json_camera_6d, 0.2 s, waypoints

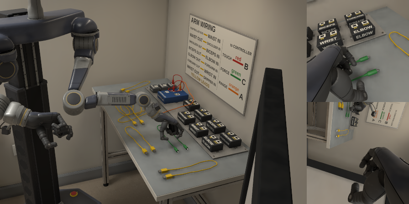R -290 135 1047, 66 72 -22, 60 -33 72, 23, tips 16 20 106, 16 74 107, 7 43 74, -10 40 66, -22 39 60. L 88 177 1488, 13 99 3, -93 13 -36, 23, tips 16 -20 107, 17 -73 108, 6 -44 75, -10 -40 67, -22 -39 60. Base. Camera 1637, 3 -90 -43
{"right": {"position": [-0.290, 0.135, 1.047], "rotation": [-0.447, 0.613, 0.652, 0.605, -0.330, 0.725], "gripper": 0.023, "thumb": [0.016, 0.020, 0.106], "index": [0.016, 0.074, 0.107], "middle": [0.007, 0.043, 0.074], "ring": [-0.010, 0.040, 0.066], "little": [-0.022, 0.039, 0.060]}, "left": {"position": [0.088, 0.177, 1.488], "rotation": [0.356, -0.022, -0.934, -0.925, 0.134, -0.355], "gripper": 0.023, "thumb": [0.016, -0.020, 0.107], "index": [0.017, -0.073, 0.108], "middle": [0.006, -0.044, 0.075], "ring": [-0.010, -0.040, 0.067], "little": [-0.022, -0.039, 0.060]}, "base": [0.000, 0.000, 0.000]}

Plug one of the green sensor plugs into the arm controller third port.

{"right": {"position": [-0.290, 0.136, 1.047], "rotation": [-0.447, 0.612, 0.653, 0.606, -0.329, 0.724], "gripper": 0.023, "thumb": [0.016, 0.020, 0.107], "index": [0.017, 0.075, 0.107], "middle": [0.007, 0.043, 0.074], "ring": [-0.010, 0.040, 0.066], "little": [-0.022, 0.039, 0.060]}, "left": {"position": [0.088, 0.190, 1.496], "rotation": [0.355, -0.021, -0.935, -0.925, 0.136, -0.354], "gripper": 0.023, "thumb": [0.016, -0.020, 0.107], "index": [0.017, -0.073, 0.108], "middle": [0.006, -0.044, 0.075], "ring": [-0.010, -0.040, 0.066], "little": [-0.022, -0.039, 0.060]}, "base": [0.000, 0.000, -0.001]}
